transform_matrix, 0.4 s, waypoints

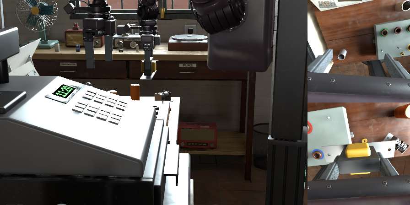R 454 -316 199, -1 1 -100, 20 -98 -1, 72. L 409 249 313, 0 0 -100, -2 -100 0, 110. Base. Camera -175 1540 561, 30 -92 -26, -95 -31 0
right matrix: 0.980 0.201 -0.012 0.454 0.201 -0.980 0.006 -0.316 -0.011 -0.008 -1.000 0.199; gripper: 0.072
left matrix: 1.000 -0.018 -0.001 0.409 -0.018 -1.000 0.003 0.249 -0.001 -0.003 -1.000 0.313; gripper: 0.110
base: 0.000 0.000 0.000

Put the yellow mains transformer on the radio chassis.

right matrix: 0.795 0.606 -0.012 0.451 0.606 -0.795 0.009 -0.287 -0.004 -0.014 -1.000 0.188; gripper: 0.059
left matrix: 1.000 -0.018 0.000 0.409 -0.018 -1.000 0.003 0.250 0.000 -0.003 -1.000 0.313
